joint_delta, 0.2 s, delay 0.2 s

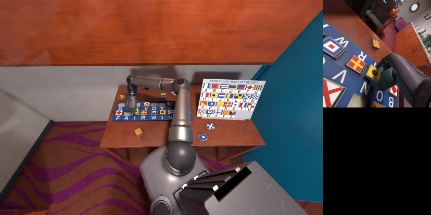R joints 35 83 76 73 -44 91 -120, 526 69 50, 5 10 -99, -88 47 0, 23, tips 15 21 124, 15 73 125, 7 45 63, -10 43 56, -22 42 51. Torso joints 610. Base. Camera 7 117 747, 52 -29 -81, -48 -88 0

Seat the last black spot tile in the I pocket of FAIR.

R494505496493497500494485t501512498i501489498m500500501r500500500l500500500 B500500500
